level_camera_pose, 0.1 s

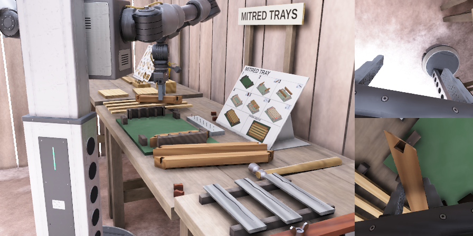R -73 323 1592, 1 100 0, -19 0 -98, 34. L -785 45 1720, 0 100 0, 98 0 -20, 110. Base. Camera 434, 0 26 97, 100 0 0
R482581648501600500481500402034 L304511680500600500598500480110 B500500500

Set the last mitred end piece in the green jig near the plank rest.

R477581645501600500507500400023
